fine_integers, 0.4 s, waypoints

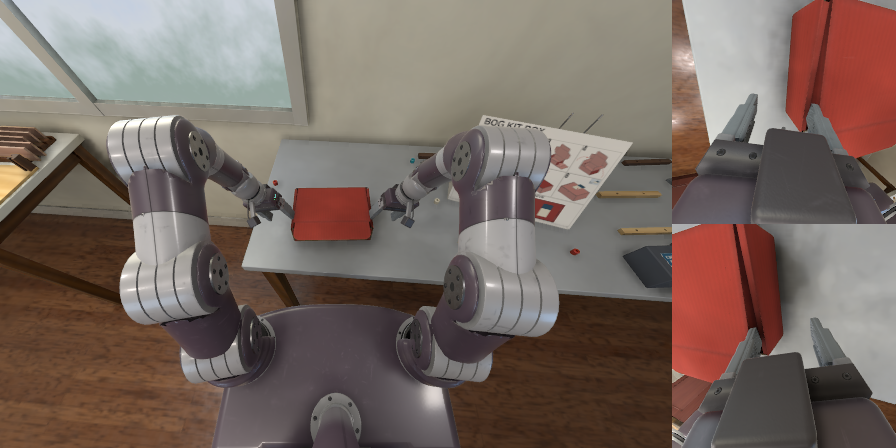R 454 -154 88, 13 33 -94, 12 -94 -31, 72. L 453 182 90, 13 -32 -94, -11 -94 31, 72. Base. Head 0 57. Camera 11 -1 718, 54 0 -84, 0 -100 0
45440,-15441,8842,-28049,-1324,-2110,7161,45295,18234,8972,28074,-1243,2067,7185,0,0,0,12,9946

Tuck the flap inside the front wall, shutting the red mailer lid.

46459,-19649,12807,-28043,-1494,-2228,7200,48142,21897,13314,28366,-2080,2274,7201,-7,14,2,12,9944
